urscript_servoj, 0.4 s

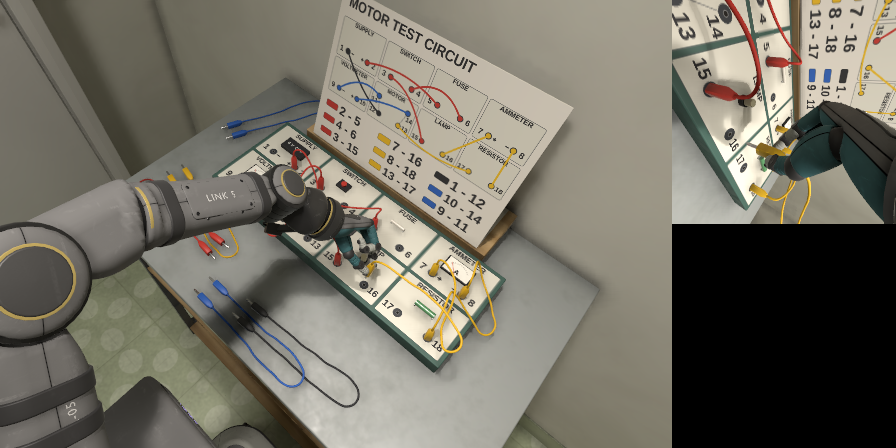R joints -67 48 -53 100 -16 35 26, 519 67 107, -13 -67 -73, 99 -2 -15, 2, tips 14 28 104, 14 49 105, 5 38 53. Torso joints 541. Base. Camera 220 -93 744, 42 33 -84, 67 -74 4
servoj([-1.1611, 0.8397, -0.9215, 1.7376, -0.2869, 0.6135, 0.4470])
rq_move(248)
set_thumb([0.014, 0.028, 0.104])
set_index([0.014, 0.049, 0.105])
set_middle([0.005, 0.038, 0.053])
set_torso([0.541])
set_base([0.000, 0.000, 0.0000])

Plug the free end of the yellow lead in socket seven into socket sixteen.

servoj([-1.1621, 0.9077, -0.9003, 1.7474, -0.2835, 0.5630, 0.4857])
rq_move(255)
set_thumb([0.015, 0.037, 0.102])
set_index([0.015, 0.040, 0.102])
set_middle([0.005, 0.038, 0.052])
set_base([0.000, 0.000, 0.0001])
